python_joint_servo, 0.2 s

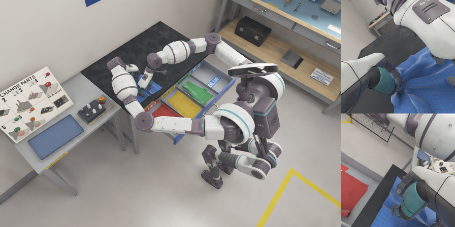R joints 127 12 -93 82 106 -53 -26, 737 240 854, 0 0 -100, 0 100 0, 35, tips 22 31 153, 29 85 154, 6 87 154. L joints 111 37 -61 66 104 -86 -63, 884 219 860, 0 0 -100, -2 100 0, 0, tips 25 -57 152, 30 -75 152, 6 -61 155. Torso joints 280. Base. Camera -5 928 2158, 31 -44 -84, -75 -66 7
right.servo_j([2.222, 0.214, -1.624, 1.438, 1.858, -0.924, -0.447])
right.gripper.move(0.035)
right.move_thumb(0.022, 0.031, 0.153)
right.move_index(0.029, 0.085, 0.154)
right.move_middle(0.006, 0.087, 0.154)
left.servo_j([1.941, 0.649, -1.073, 1.144, 1.815, -1.496, -1.108])
left.gripper.move(0.000)
left.move_thumb(0.025, -0.057, 0.152)
left.move_index(0.030, -0.075, 0.152)
left.move_middle(0.006, -0.061, 0.155)
torso.move(0.280)
base.move(0.000, 0.000, 0.000)

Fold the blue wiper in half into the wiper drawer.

right.servo_j([2.220, 0.215, -1.624, 1.439, 1.856, -0.922, -0.446])
right.gripper.move(0.042)
right.move_thumb(0.022, 0.027, 0.153)
right.move_index(0.029, 0.088, 0.155)
right.move_middle(0.006, 0.089, 0.155)
left.move_thumb(0.025, -0.082, 0.140)
left.move_index(0.030, -0.064, 0.148)
left.move_middle(0.007, -0.051, 0.150)
